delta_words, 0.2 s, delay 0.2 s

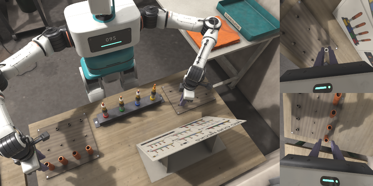R -378 884 184, 0 100 0, 49 0 -87, 42. L 264 953 525, 0 100 0, -12 0 -99, 17. Base. Camera 991, 3 85 52, 100 -3 0

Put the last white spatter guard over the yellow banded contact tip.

R right 0 L left 34 up 80 away 5 tipaway 0 close 17 B500500500
